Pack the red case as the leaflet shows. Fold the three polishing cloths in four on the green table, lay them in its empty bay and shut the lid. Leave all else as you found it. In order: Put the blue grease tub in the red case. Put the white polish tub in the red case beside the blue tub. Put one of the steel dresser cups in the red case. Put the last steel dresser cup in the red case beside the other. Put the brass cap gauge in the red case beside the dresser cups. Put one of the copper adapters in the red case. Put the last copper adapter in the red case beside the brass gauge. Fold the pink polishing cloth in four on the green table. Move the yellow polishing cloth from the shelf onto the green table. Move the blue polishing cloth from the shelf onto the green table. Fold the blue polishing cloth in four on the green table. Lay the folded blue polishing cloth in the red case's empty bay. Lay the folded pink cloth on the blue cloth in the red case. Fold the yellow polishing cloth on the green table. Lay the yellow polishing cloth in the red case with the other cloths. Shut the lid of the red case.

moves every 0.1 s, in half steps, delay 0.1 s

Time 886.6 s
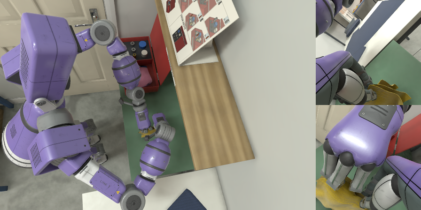C568 R526749313513598488481514597000t515533625i520549625m506548626r488547621e496708231 L509749310528595488482517597000t517462625i521447624m509448627r487453621e462660388

R505494457488500495500 L505494455488500495500
R507500455489500497500 L505502455489500497500t502471486
R505502457489500497500 L503504458489500497500
R504502466491500496500 L504502468491500496500
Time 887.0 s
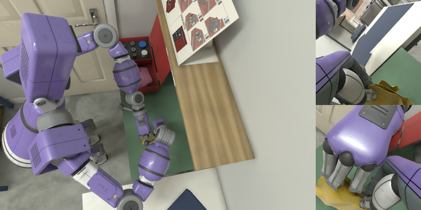C568 R527749305516597481482522596000t515533625i520549625m506548626r488547621e493704226 L510749301530594482482525595000t517462625i521447624m509448627r487453621e465668388

R503502479493500498500 L503502479m496513494
R501502489 L501502489498498499500
hold
L498500501498500501500
